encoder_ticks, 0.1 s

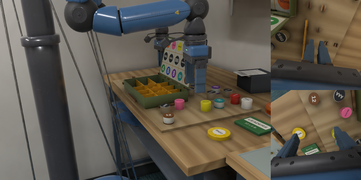R joints 15 -18 114 0 -96 -2, 315 -280 137, 0 0 -100, 22 97 0, 94. L joints 4 1 87 0 -90 -3, 431 242 88, -3 0 -100, -3 100 0, 14. Torso joints 837. Base. Camera -80 -958 376, 27 91 -31, 95 -31 -6
2220,1845,3343,2046,955,2022,94,2097,2058,3042,2047,1025,2018,14,837,0,0,2048

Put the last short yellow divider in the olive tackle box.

2221,1844,3344,2046,955,2022,94,2064,2102,2991,2047,1036,2047,14,837,0,0,2048
